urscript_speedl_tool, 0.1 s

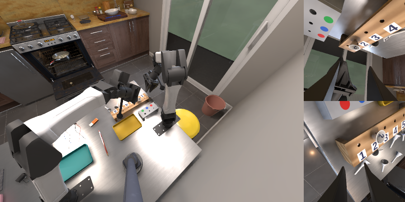R -24 547 498, -54 82 -19, -71 -57 -42, 34. L -117 499 385, 32 73 60, -88 -1 48, 50. Camera 637, 0 80 60, 100 0 0

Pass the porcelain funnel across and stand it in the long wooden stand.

halt
